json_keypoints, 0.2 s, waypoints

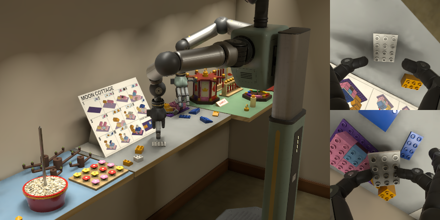R 540 -72 863, -1 1 -100, -75 66 1, 36, tips 0 -29 129, 23 77 145, 0 25 130, -23 78 145. L 375 372 829, -1 -1 -100, -58 82 -1, 53, tips 0 36 133, 23 -101 131, 0 -34 134, -23 -98 133. Base. Camera -741 1928 1603, 54 -78 -32, -82 -57 0
{"right": {"points": [541.0, -73.4, 982.8, 560.8, -90.8, 862.4, 518.6, -53.8, 863.2], "thumb": [0.0, -28.8, 129.3], "index": [23.0, 77.4, 145.1], "middle": [0.0, 25.0, 130.2], "ring": [-23.0, 78.3, 145.2]}, "left": {"points": [376.4, 373.4, 948.8, 354.2, 401.5, 828.6, 396.1, 341.9, 829.0], "thumb": [0.0, 36.2, 132.5], "index": [23.0, -100.8, 130.8], "middle": [0.0, -34.4, 133.8], "ring": [-23.0, -97.7, 133.4]}, "base": [0.0, 0.0, 0.000]}

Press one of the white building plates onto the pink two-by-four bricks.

{"right": {"points": [567.4, -107.8, 991.0, 577.7, -123.7, 870.7, 554.8, -89.2, 871.3], "thumb": [0.0, -21.1, 126.1], "middle": [0.0, 14.7, 125.8], "ring": [-23.0, 78.4, 145.2]}, "left": {"points": [376.3, 373.7, 948.6, 354.0, 402.0, 828.5, 396.2, 342.0, 828.8], "thumb": [0.0, 36.4, 132.4], "index": [23.0, -102.7, 129.0], "middle": [0.0, -35.2, 134.0], "ring": [-23.0, -102.4, 128.7]}, "base": [0.0, -0.1, 0.000]}
